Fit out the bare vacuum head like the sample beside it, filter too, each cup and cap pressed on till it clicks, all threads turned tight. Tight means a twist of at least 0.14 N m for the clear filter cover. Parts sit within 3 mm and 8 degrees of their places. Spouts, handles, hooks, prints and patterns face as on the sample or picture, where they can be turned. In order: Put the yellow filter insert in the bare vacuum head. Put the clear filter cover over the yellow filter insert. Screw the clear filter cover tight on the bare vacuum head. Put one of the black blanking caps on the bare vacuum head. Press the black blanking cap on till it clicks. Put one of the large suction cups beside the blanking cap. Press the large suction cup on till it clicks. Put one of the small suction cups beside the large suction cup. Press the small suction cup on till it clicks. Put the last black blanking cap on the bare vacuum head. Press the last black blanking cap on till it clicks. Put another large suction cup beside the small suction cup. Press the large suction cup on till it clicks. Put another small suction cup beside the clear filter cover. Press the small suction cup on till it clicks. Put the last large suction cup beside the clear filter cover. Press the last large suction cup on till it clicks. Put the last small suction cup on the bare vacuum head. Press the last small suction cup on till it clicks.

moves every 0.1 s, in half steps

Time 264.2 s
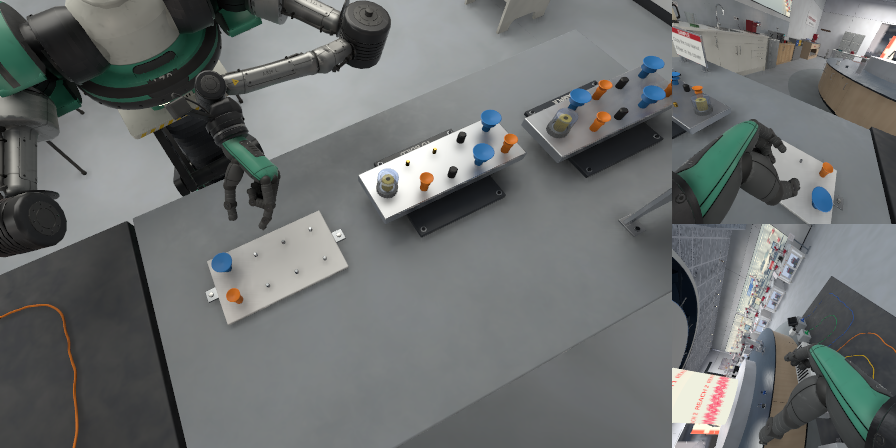C564 R338544271524490404409532474096t515488623i521606624m504606625r487607622l472604602e361625313 L453640320477568431405500533027t515483624i515424626m506457574r490460566l479461560e505623411

L437550482498508501500e471528461
L454544488498506501500e478524474
L471536492
L486528496
L499514498
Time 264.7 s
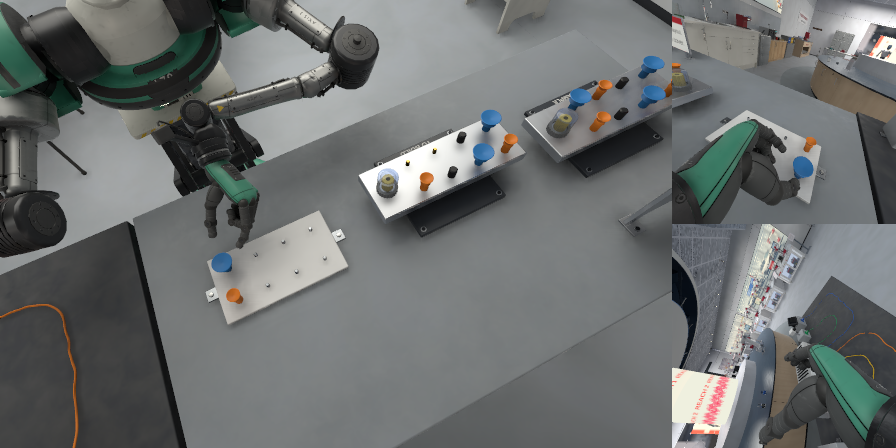C564 R338544271524490404409532474096t515488623i521606624m504606625r487607622l472604602e361625313 L440651316472567431407500538027t515483624i515424626m506457574r490460566l479461560e500629404

L500506500
L499502502
hold
hold
hold
L498506493
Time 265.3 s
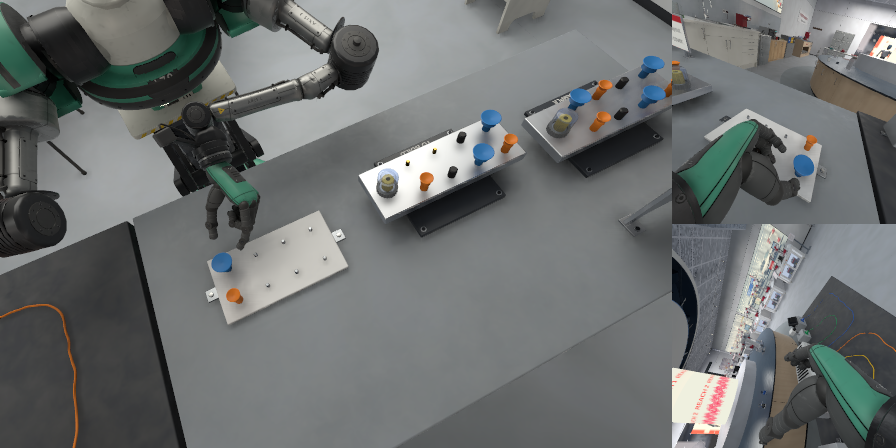C564 R338544271524490404409532474096t515488623i521606624m504606625r487607622l472604602e361625313 L440652316472567431407500538027t515483624i515424626m506457574r490460566l479461560e500629404

L494512484
L488522474
L487526470
L487526470
L490520475t500496500i500504500
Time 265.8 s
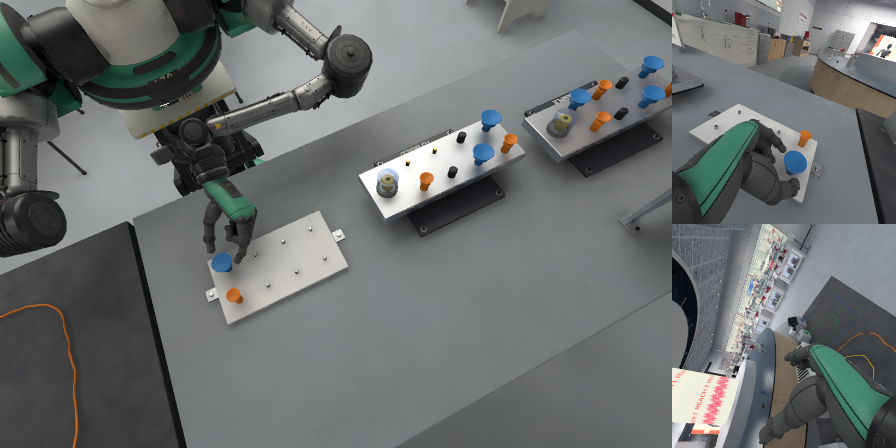C564 R338544271524490404409532474096t515488623i521606624m504606625r487607622l472604602e361625313 L437657310472567431407500538027t515483624i515424626m506457574r490460566l479461560e497632401

L490514483t500494500i500506500
L494510490i500506500
L497504495t500495500i500506500
Lt500496500i500506500
Lt500496500i500502500
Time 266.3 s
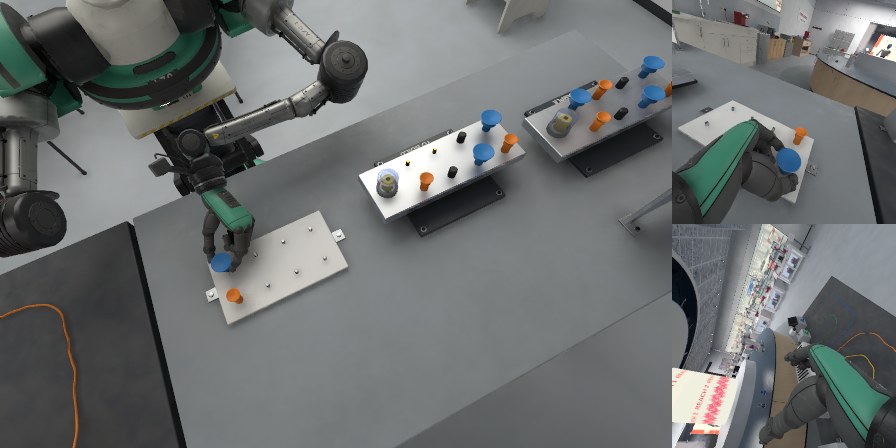C564 R338544271524490404409532474096t515488623i521606624m504606625r487607622l472604602e361625313 L436660307472567431407500538016t515475624i515431626m506457574r490460566l479461560e495633399

Lt500496500
Lt500496500
Lt500496500
L500496500t500496500e502490499
L500490500t500497499i501507498
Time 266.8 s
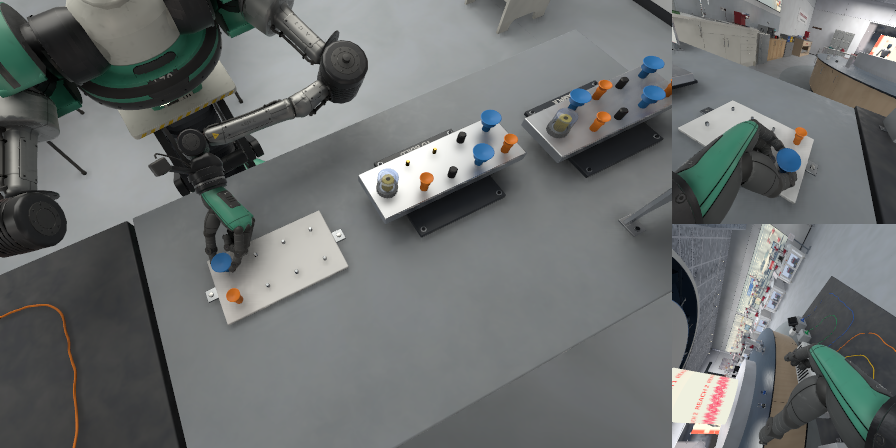C564 R338544271524490404409532474096t515488623i521606624m504606625r487607622l472604602e361625313 L436660307472567431407500538012t515471625i515431626m506457574r490460566l479461560e495632399

L500480500t500493498i501512497m500500498r500500498l500500498
L499476502t501489496i502516496m500500497r500500497l501500497
L499474502t501488497m500500497
L500478500t501488497m500500497r500500497l501499497
L500486500t501487496m500500497r500500497
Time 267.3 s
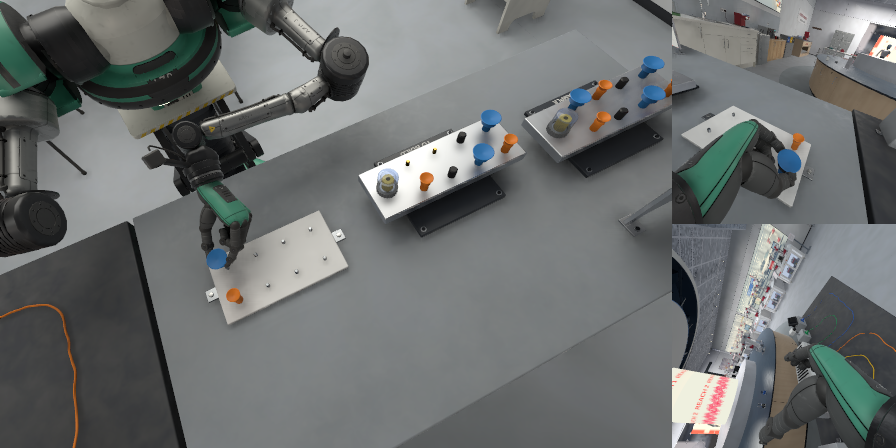C564 R338544271524490404409532474096t515488623i521606624m504606625r487607622l472604602e361625313 L436655308472567431407500538009t515470624i516435625m506457571r490460563l479461557e495630398

Lm500500497l500500498
Lm500500497r500500497l500500498
hold
Lm500500497r500499497l500499498
L504494501
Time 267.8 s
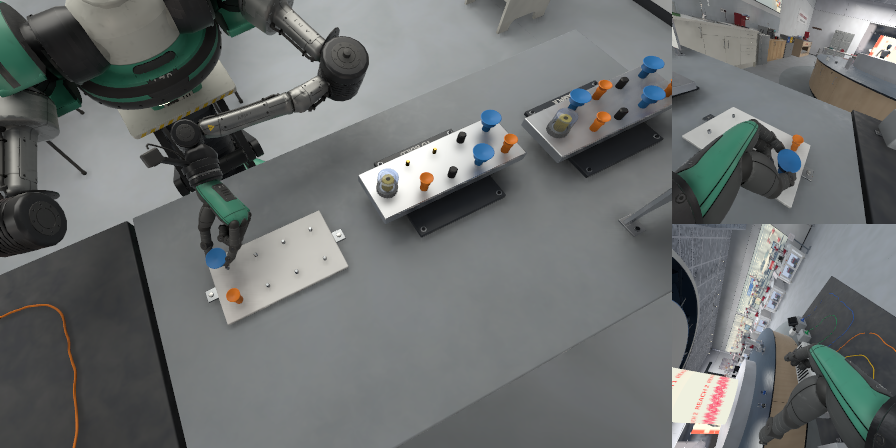C564 R338544271524490404409532474096t515488623i521606624m504606625r487607622l472604602e361625313 L436654308472567431407500538009t515470624i516435625m506457565r490459558l478460553e495630398

L507486504
L516470510m500499498r500499498l500499498
L527450515498500501500e524474519
L542432523496498501500e534466529
L558422532496496501500t502487497m500499499r499499499e540464544
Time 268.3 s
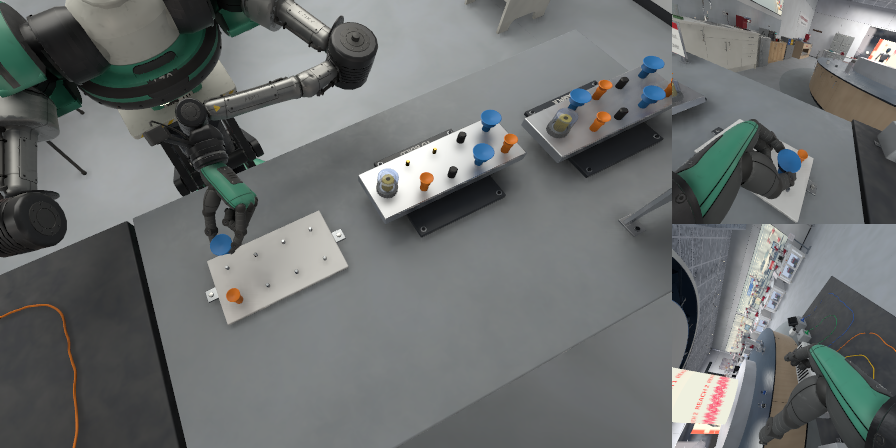C564 R338544271524490404409532474096t515488623i521606624m504606625r487607622l472604602e361625313 L443643311472565429407500537009t515470624i515435625m506456563r490458556l478459551e500626402

L572426539496496501500e546468563
L583438546496498501500t502486496e549470583
L592456551496498501500t501489496i501510497r500499500e546476601
L598474554496496501500t501493498i500506499e540480616
L602488553496496501500t501495499i500505499m500500501r500500501e531480626
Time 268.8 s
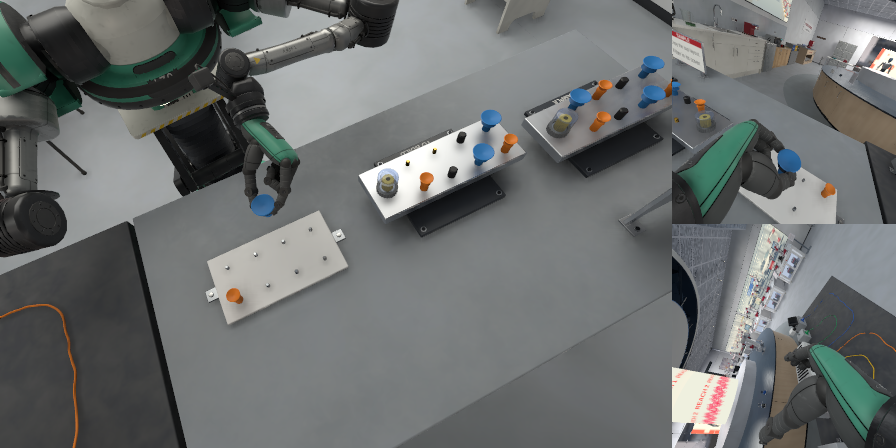C564 R338544271524490404409532474096t515488623i521606624m504606625r487607622l472604602e361625313 L465631323474562426406501534010t516470624i515434625m506455562r490457556l478459551e511619423

L601496555496498501500m500501502l501500501e519478633
L601500555496498499500e509474634
L601500555496496499500t501494499r500500501
L601500555496496501500t501493498
L601500555496496501500i501506498
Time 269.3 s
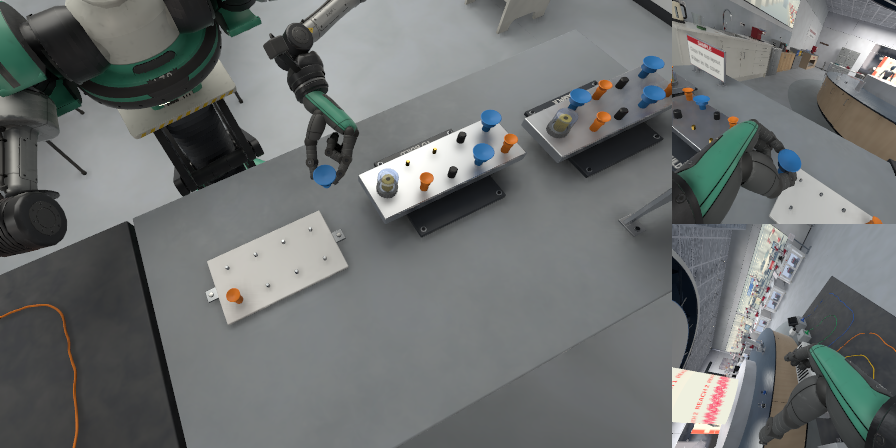C564 R338544271524490404409532474096t515488623i521606624m504606625r487607622l472604602e361625313 L490630336475559423405502532010t516470624i515434625m506456564r490457557l479459552e512612456

L604500554496496501500
L604500554
L601502555496498501500
L599502555496496501500i501507499m500499499r500500499
L593512549
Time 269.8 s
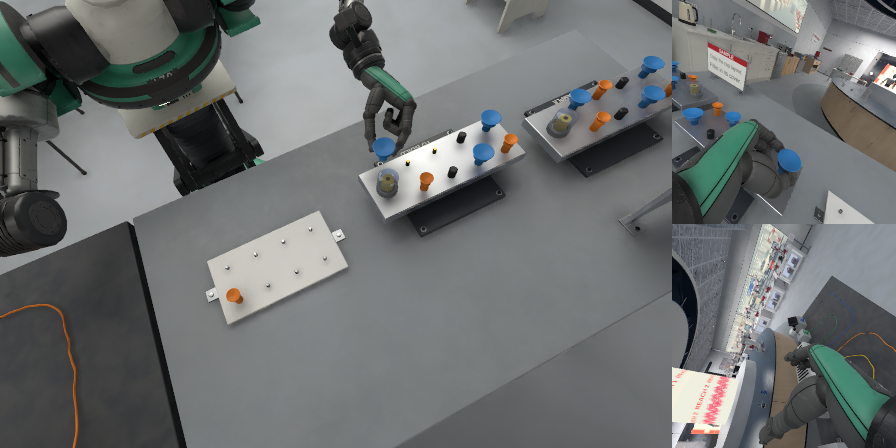C564 R338544271524490404409532474096t515488623i521606624m504606625r487607622l472604602e361625313 L516631350477556421404502529010t516470624i515434625m506455564r490457557l479459552e503602479

L578524541498498501500t500492498i501508498
L557538529l500500499e486500521
L533546517e495506511
L514540508t501491498i501509498r500499499
L503530503t501490498m500500499
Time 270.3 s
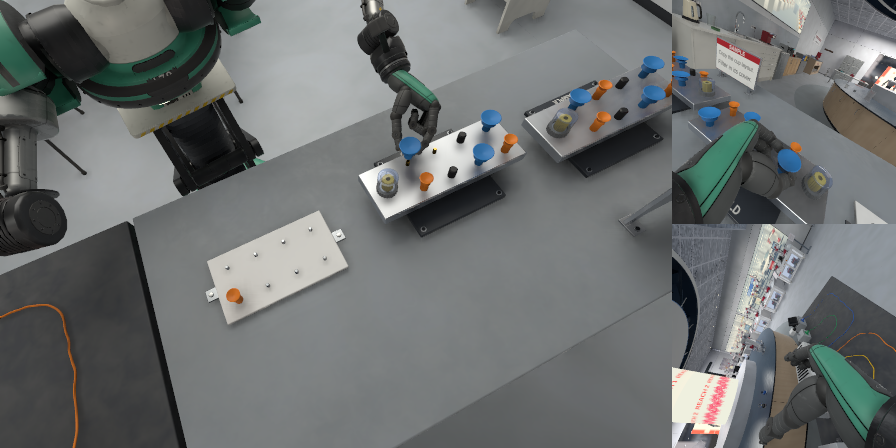C564 R338544271524490404409532474096t515488623i521606624m504606625r487607622l472604602e361625313 L526640355477555420404502529010t515470624i515434625m506455563r490457556l478459551e500601484

L502516501
L500506500
L500502500
hold
Lt501493498i501508498
Lt501495499i501506499m500500501
Lm500500502r500501501l500500501
hold
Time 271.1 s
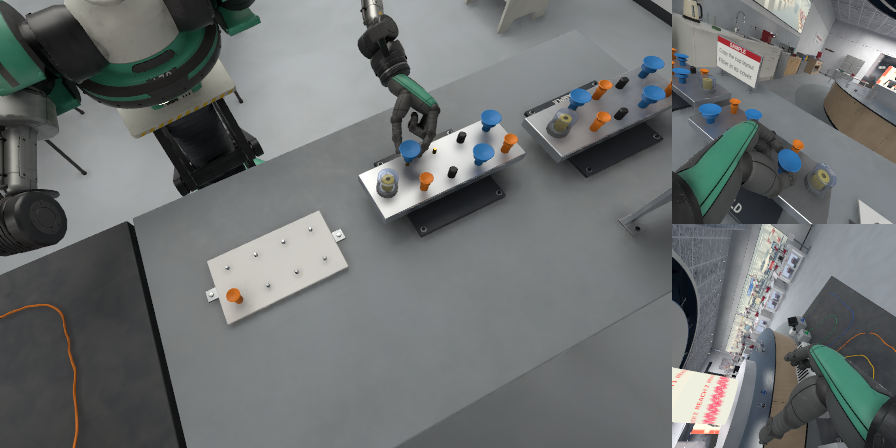C564 R338544271524490404409532474096t515488623i521606624m504606625r487607622l472604602e361625313 L527641355477556420404502528010t515470624i515434625m506455564r490457557l478459551e501601483

hold
L502502501494500498500
L499506502488500499500
L499506502
L498506501
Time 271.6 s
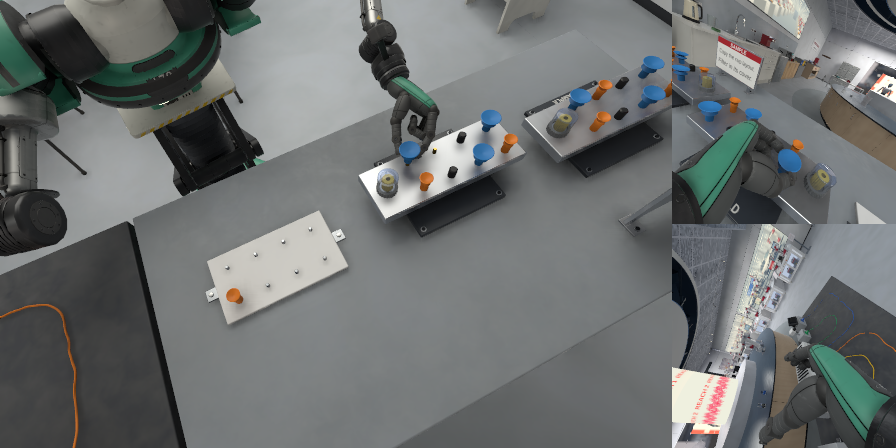C564 R338544271524490404409532474096t515488623i521606624m504606625r487607622l472604602e361625313 L527642355477551417404504528011t515470624i515434625m506455564r490458557l478459552e500602484

L500506500
L500508500
L500510500
L500514500
hold
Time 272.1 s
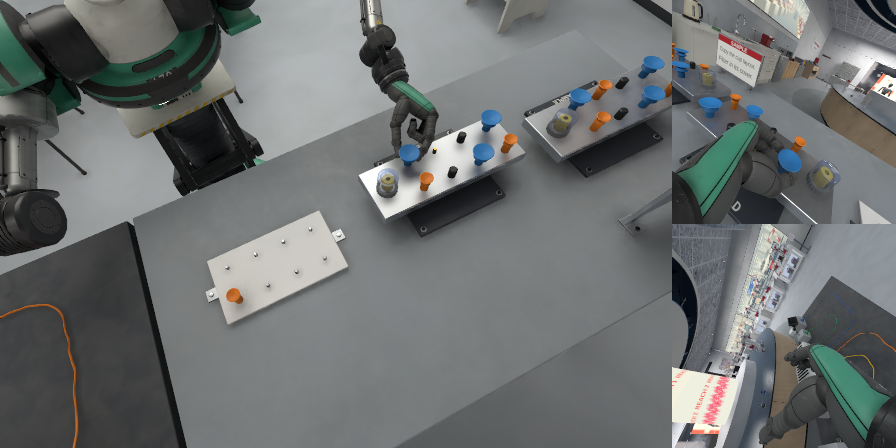C564 R338544271524490404409532474096t515488623i521606624m504606625r487607622l472604602e361625313 L527645356478551417404504528010t515470624i515434625m506455564r490458557l478459552e501602483

hold
hold
L500502500t500497499i500503499
L500504500t501500500i500500501
L499502502t500501500i500499500
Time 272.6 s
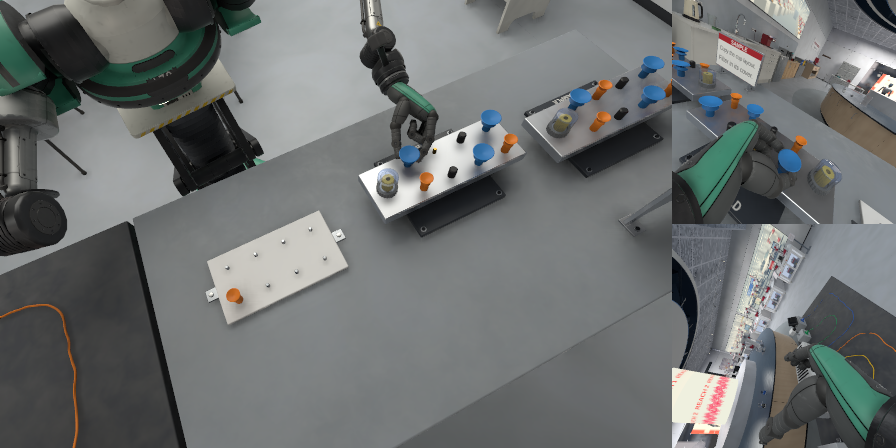C564 R338544271524490404409532474096t515488623i521606624m504606625r487607622l472604602e361625313 L527646356478551417404504528012t516471624i515433626m506455564r490458557l478459552e501603483

L499498504t500502500i500498500
L500496506t500502500i500498499
L504494509t500503500i500497500
L506492516t500506500i500494500m500500502r500502503l500500501
L507490522i500496500m500501506r500501504l500500503
